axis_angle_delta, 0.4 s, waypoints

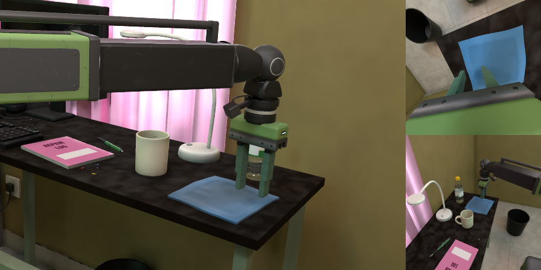R 720 -346 49, 0 0 -100, 13 99 0, 45. Camera -153 -705 419, 84 47 -27, 50 -86 8

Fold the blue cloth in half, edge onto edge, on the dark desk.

position: 0.1 0.0 -3.2
